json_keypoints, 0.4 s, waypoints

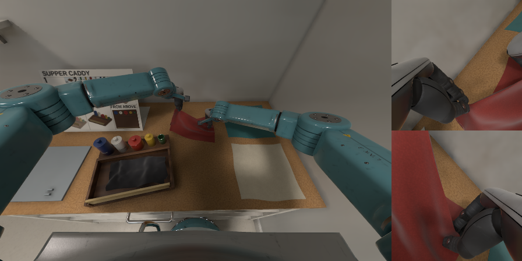R 610 -68 814, 1 1 -100, 99 14 1, 0, tips 16 31 123, 21 44 123, 5 46 124. L 616 79 934, 1 0 -100, -98 18 -1, 0, tips 16 -37 124, 21 -47 125, 4 -43 123. Base. Head 0 52. Camera 142 0 1358, 62 0 -79, 0 -100 0
{"right": {"points": [609.1, -69.3, 934.1, 599.9, -69.8, 814.0, 619.7, -67.0, 814.2], "thumb": [15.7, 30.8, 123.4], "index": [20.6, 44.0, 123.3], "middle": [5.5, 46.2, 124.3]}, "left": {"points": [614.5, 79.2, 1053.9, 605.7, 80.4, 933.8, 625.4, 76.9, 934.0], "thumb": [16.1, -36.8, 123.8], "index": [21.1, -47.2, 124.6], "middle": [4.3, -42.5, 123.3]}, "base": [0.0, 0.0, 0.000], "head": [0.002, 0.907]}

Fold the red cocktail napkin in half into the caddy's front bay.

{"right": {"points": [610.9, -70.1, 933.0, 601.5, -70.7, 812.9, 621.3, -67.9, 813.0], "thumb": [17.7, 56.0, 114.3], "index": [18.5, 30.2, 116.8], "middle": [4.8, 38.0, 120.3]}, "left": {"points": [614.6, 79.1, 1053.9, 605.8, 80.4, 933.8, 625.5, 76.9, 934.0], "thumb": [18.1, -58.3, 114.8], "index": [19.0, -30.8, 116.5], "middle": [5.2, -37.9, 120.7]}, "head": [0.000, 0.907]}
